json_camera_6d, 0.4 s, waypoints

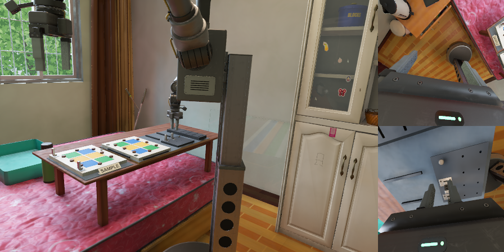R -103 14 1850, -5 97 24, 78 18 -60, 32. L -345 -155 670, -5 97 24, 4 -23 97, 110. Base. Camera 1337, 5 -97 -24
{"right": {"position": [-0.103, 0.014, 1.850], "rotation": [0.623, -0.154, 0.767, 0.781, 0.185, -0.597], "gripper": 0.032}, "left": {"position": [-0.345, -0.155, 0.670], "rotation": [-0.998, -0.058, 0.031, 0.044, -0.235, 0.971], "gripper": 0.110}, "base": [0.000, 0.000, 0.000]}

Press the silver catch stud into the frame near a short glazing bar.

{"right": {"position": [-0.069, 0.044, 1.885], "rotation": [0.622, -0.156, 0.767, 0.781, 0.185, -0.596], "gripper": 0.032}, "left": {"position": [-0.346, -0.155, 0.670], "rotation": [-0.998, -0.058, 0.031, 0.044, -0.234, 0.971], "gripper": 0.110}, "base": [0.000, 0.000, 0.000]}
